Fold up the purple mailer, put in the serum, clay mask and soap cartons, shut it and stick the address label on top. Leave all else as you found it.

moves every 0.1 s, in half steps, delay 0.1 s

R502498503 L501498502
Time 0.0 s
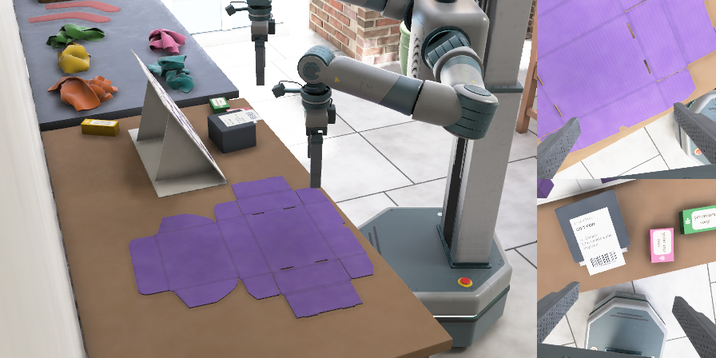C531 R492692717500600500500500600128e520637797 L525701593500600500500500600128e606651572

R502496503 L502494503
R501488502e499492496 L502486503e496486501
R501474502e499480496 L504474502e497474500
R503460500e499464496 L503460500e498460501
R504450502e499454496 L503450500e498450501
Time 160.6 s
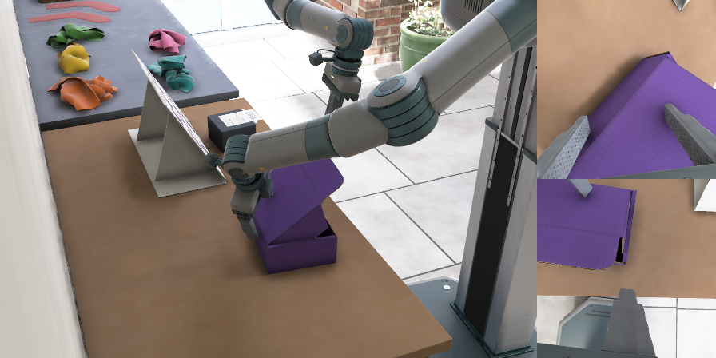C531 R534690613482598495474500597000e510625694 L494716569511586549529450581103e557619507

R527480423512500453500
R524484413512500453500
R522484409512500455500
R522482409512500455500
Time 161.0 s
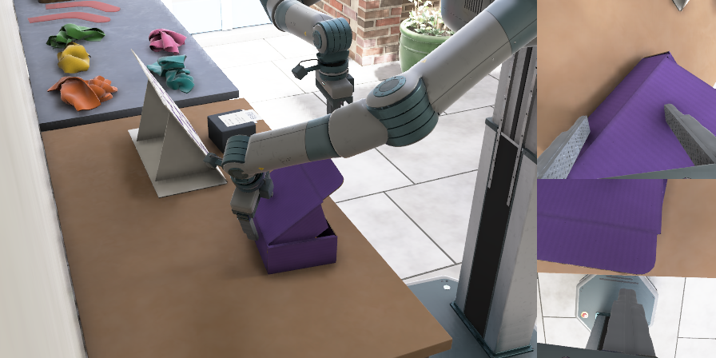C531 R538687600509600503474500597000e508623681 L494716569511586549529450581103e557619507

R522480409510500456500
R522480411510500456500
R520482413510500458500
R515486435509500468500
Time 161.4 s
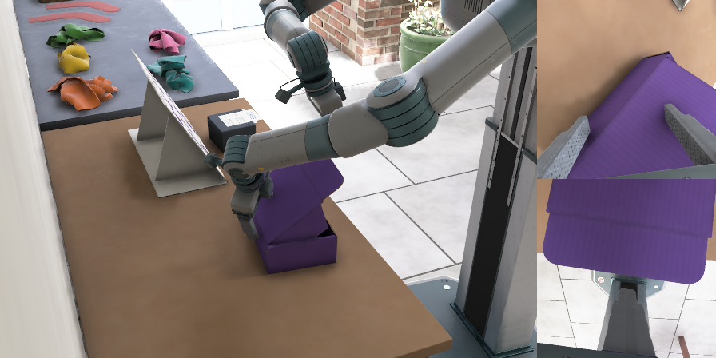C531 R542684583538592511474500596000e510624660 L494716569511586550529450581103e557619507

hold
R504496490
R502498502
hold
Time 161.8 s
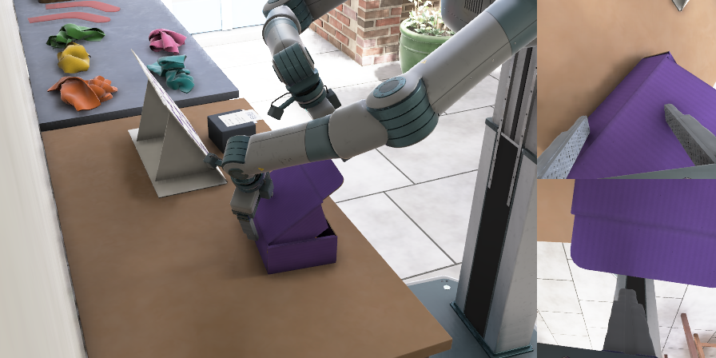C531 R543683578546588513474500596000e512624654 L494716569511586550529449581103e557619507

hold
hold
hold
R500500502
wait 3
R494502502500502500500 L504498504498500502492
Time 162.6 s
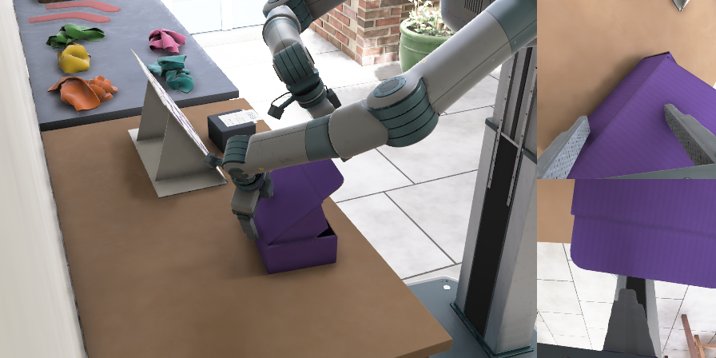C531 R543683578545588512474500596000e512624654 L494716569511586550529450581103e557619507

R486504501 L504496506
R480510499 L504498504
R482516497 L504498504498502500500
R488524499
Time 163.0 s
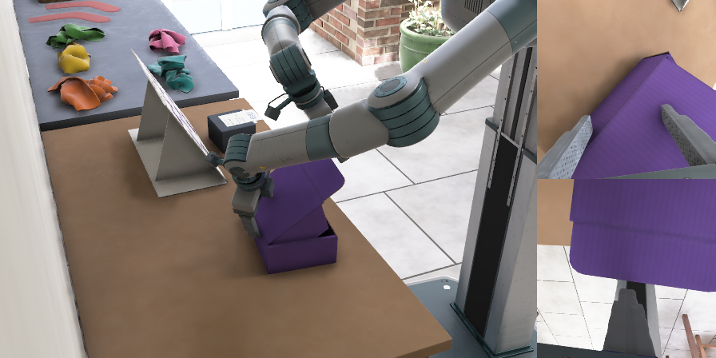C531 R540684577546588512475500597000e512624654 L494716569510586549529450582095e558619506

R496530500e504506496
R502534502498500504500
R502540504
R500544504498500508500 L504500504
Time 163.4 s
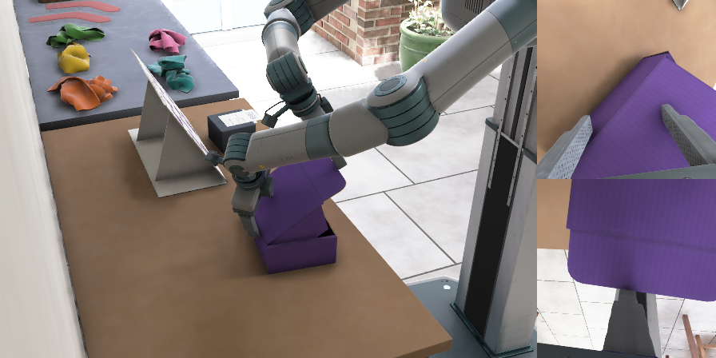C531 R540688577546588512474500597000e512625654 L494716569510587549530451582096e557619507

R498546502498502508500
R494546500497502514500
R490550498495502518500
R482554499493500522500
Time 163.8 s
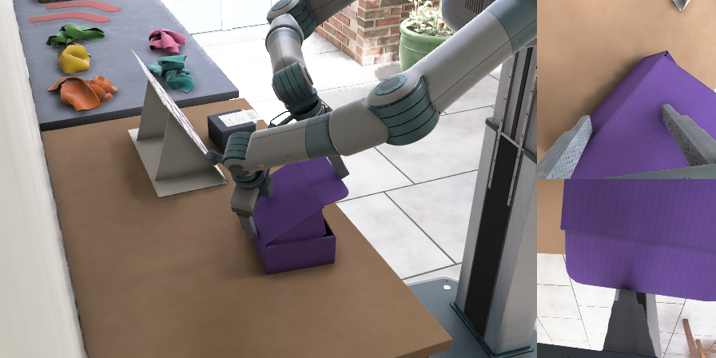C531 R542695578544589512474500597000e514629654 L493716568509587548531452582096e557618507

R478554497493500526500
R472552495491500528500
R466548493491502530500
R460544492491500530500
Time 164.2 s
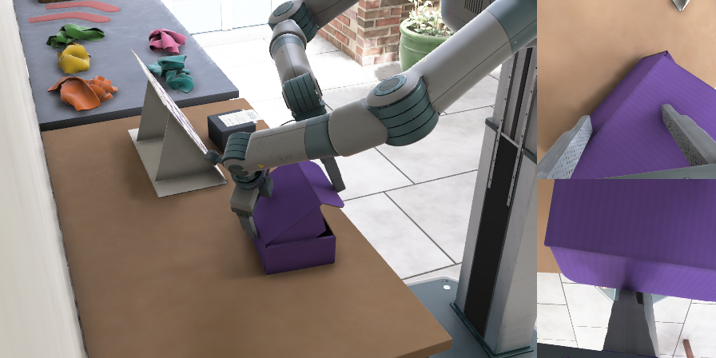C531 R539705577532594509474500597000e515631656 L493716568510587548531451582096e557618506

R458538490491500530500
R466524493495500522500
hold
hold
